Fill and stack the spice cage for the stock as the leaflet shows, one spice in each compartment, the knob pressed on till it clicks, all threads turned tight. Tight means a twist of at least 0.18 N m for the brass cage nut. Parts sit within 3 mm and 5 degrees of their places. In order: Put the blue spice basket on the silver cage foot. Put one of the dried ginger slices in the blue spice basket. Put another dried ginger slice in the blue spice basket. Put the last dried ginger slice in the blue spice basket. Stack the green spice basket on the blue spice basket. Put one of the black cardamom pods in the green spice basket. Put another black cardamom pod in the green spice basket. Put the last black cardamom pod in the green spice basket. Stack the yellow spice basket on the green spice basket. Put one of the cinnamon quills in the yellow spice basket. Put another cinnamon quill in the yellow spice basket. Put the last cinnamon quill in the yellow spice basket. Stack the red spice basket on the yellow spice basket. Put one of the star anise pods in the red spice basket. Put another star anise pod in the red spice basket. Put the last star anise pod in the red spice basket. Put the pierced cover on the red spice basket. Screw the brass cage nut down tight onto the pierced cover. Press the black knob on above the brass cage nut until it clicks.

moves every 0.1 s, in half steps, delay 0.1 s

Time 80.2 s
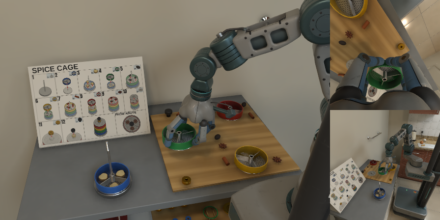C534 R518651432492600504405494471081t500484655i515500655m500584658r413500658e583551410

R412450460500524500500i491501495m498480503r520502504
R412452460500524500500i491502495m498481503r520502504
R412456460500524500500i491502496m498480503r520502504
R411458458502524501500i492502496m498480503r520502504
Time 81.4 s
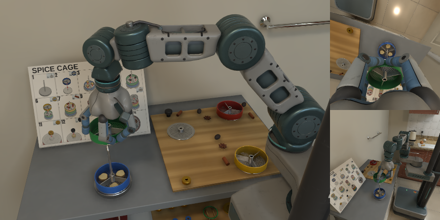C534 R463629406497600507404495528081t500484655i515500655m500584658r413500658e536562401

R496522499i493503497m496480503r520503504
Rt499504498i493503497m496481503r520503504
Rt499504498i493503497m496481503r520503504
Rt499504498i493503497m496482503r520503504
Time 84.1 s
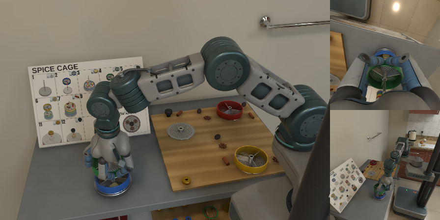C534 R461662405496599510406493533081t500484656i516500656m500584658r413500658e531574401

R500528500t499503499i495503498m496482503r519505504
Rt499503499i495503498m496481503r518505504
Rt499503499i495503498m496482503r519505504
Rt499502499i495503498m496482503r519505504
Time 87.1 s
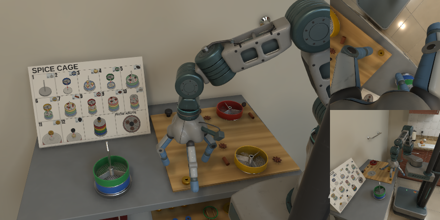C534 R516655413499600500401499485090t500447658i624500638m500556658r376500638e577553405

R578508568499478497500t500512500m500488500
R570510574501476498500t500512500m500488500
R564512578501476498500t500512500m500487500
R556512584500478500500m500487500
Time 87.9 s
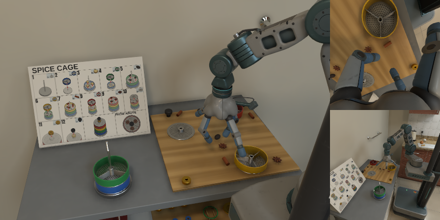C534 R543660450502600496413500450040t500471657i624500638m500530657r376500638e590554418

R519528595492478493500m500499500
R515534589495480496500m500501501r499500499e475542561
R508538570499482497500e477542549
R506538546500486500500i500500499e484532535
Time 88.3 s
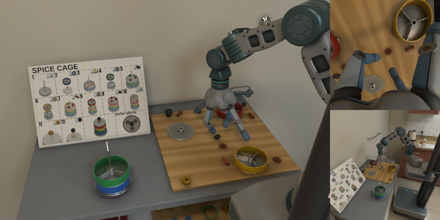C534 R547667468507599491422499437040t500470658i624500639m500529657r376500637e584562431

R498530525502490501500
hold
R499502502
hold
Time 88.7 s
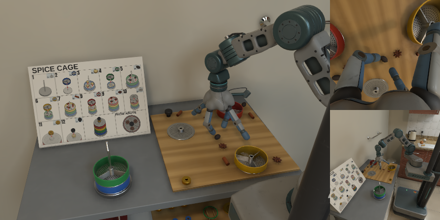C534 R547671471507599492425500434040t500470658i624500638m500529657r376500638e583565434

hold
R498520499t500503499m500497499r501500501
R500540500500502500500t500507497i498500502m500489496r504500504
R500546500t500503499i499500500m500495499r501500501
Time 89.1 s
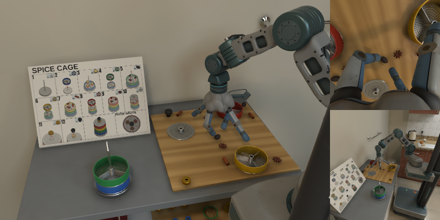C534 R547676471507599492425500434033t500474656i624500639m500526656r377500639e581567435

R500536500t500506498i497500502m500490496r504500503
R500520500t500499501i501500499m500501501r499500499
Rt500497502m500506503r498500498
Rt500495502m500508503
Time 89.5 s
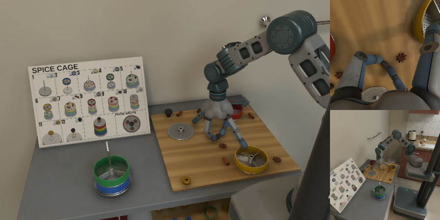C534 R547681471507599492425500434025t500477655i622500639m500521655r378500640e580569437

Rt500495503
Rt500495502
Rm500504502
R502502501t500495502
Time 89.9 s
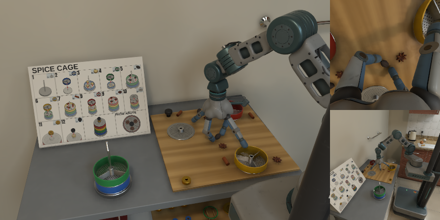C534 R547680471507599492425500434033t500474657i624500638m500527657r376500638e580569437

Rt500503501m500497501
R500502500m500496500
Rt500506500m500494500
Rt500507499m500494499
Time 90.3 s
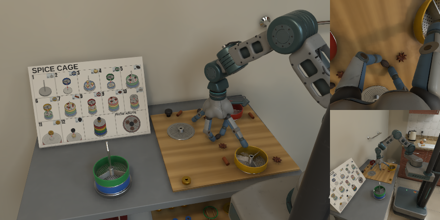C534 R547680472507599492424500435029t500476658i624500638m500524658r376500638e580569437

Rm500497500
Rt500503498i498500501m500495498r501500501
Ri495500504r505500504
Ri494500505r506500505
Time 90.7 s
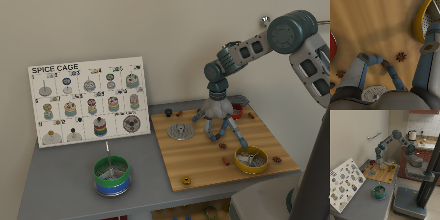C534 R547680472507599492425500434025t500479658i623500639m500522658r377500639e580569437

Ri496500503m500496498r506500505
Ri496500503r505500504
Ri497500503r504500503
R501494498
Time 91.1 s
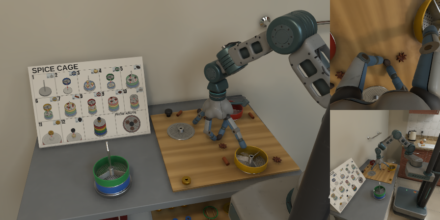C534 R547680471507599492425500434018t500481656i618500643m500518656r384500644e580569437

R500480494500502500500i496500503r502500502
R498466480500504500500i498500501
R494456454500506500500
R489454431500508500500t500502502i510500492m500499502r490500492
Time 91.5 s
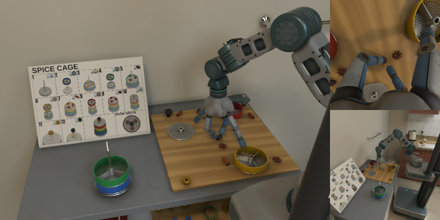C534 R546674467506599492423500436018t500481656i615500646m500518656r386500646e582564432

R482458414500510500500
R474462407500510500500t500503501m500498501
R467466404498510499500t500506499m500496500
R463472410498510499500t500506499m500495500
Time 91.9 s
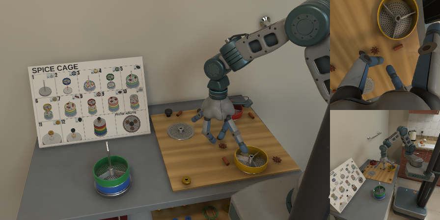C534 R541665447505600492418500443012t500485658i624500638m500516657r376500638e584556421

R474484445t500505500m500495500
Rt500504500m500495500
Rt500505500m500495500
R500500500500500500500t500499500m500502500
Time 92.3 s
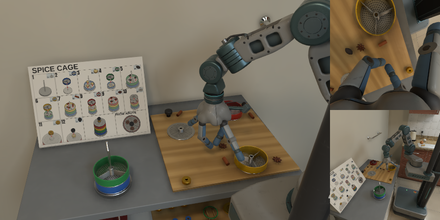C534 R538663440505600492417500445002t500490657i624500638m500511657r376500638e584555417

R503488505t500482500m500517500
R507478517500502500500m500519500
R516480541500506500500t500484500m500515500
R525492563500508500500t500493500
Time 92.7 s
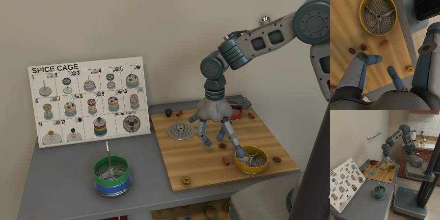C534 R540660444505600492416500446034t500474657i624500638m500527658r376500638e586554418

R530506580500508500500
R534518587498508499500
R533530585500508500500
R529538577500508500500
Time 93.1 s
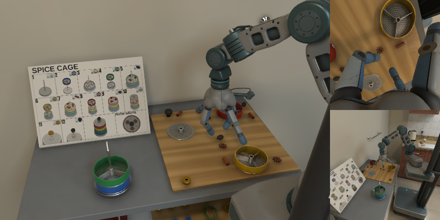C534 R546662460505599490413500451040t500471657i624500638m500529658r376500638e586557425

R521542556502506501500
R512542534502504501500
R506526515
hold
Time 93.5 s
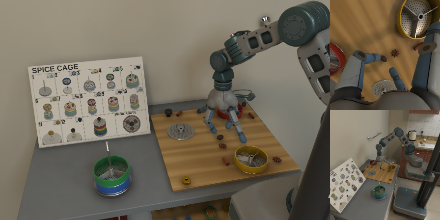C534 R550671471504599490411499454040t500470657i624500638m500530658r376500638e585563434

R500500500
hold
R500502500
R500516500
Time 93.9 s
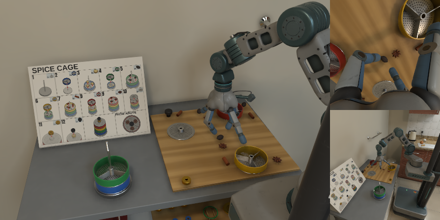C534 R550672471504599491411500454040t500470657i624500638m500530658r376500638e585563434

R498536499
R498544499
R500540500
R503524499
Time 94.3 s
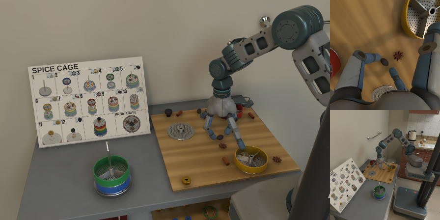C534 R549680471504599491411500454040t500470657i624500638m500530658r376500638e582566437

hold
hold
R500502500
R500500500t500505500m500495500
hold
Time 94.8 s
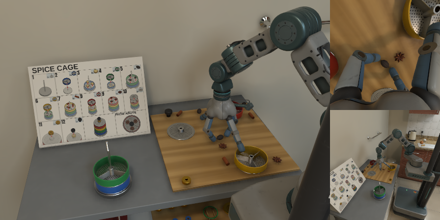C534 R549680471504599491411500454038t500471657i624500638m500529658r376500638e582567437

Rt500505500m500495500
Rt500505500m500495500
Rt500505500m500495500
Rt500505500m500495500
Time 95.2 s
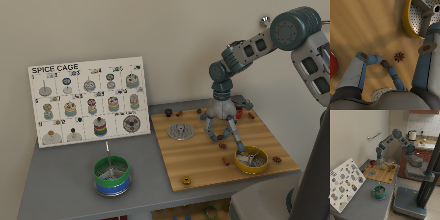C534 R549680471504599491411500454027t500478658i624500638m500524658r376500638e582567437

Rt500502499i499500501m500496498r501500501
Ri497500503r503500503
Ri496500504r504500504
Ri496500503r504500503
hold
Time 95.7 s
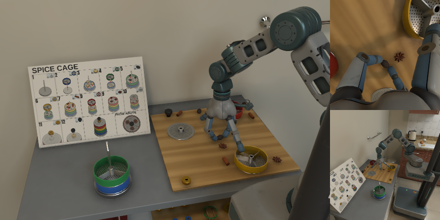C534 R549680471504599491411500454026t500478657i621500641m500523657r379500641e582567437

Ri497500502r503500502
Ri495500504r505500504
R501496498
R499482496
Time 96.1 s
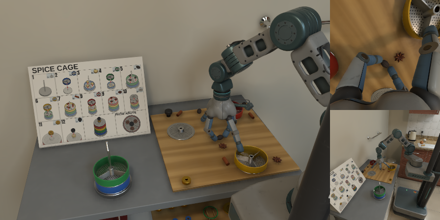C534 R549680471504599491411500454026t500478657i617500644m500523657r383500644e582567437

R494462487
R480446466500504500500e511476466
R466440444500506500500
R455442432500506500500
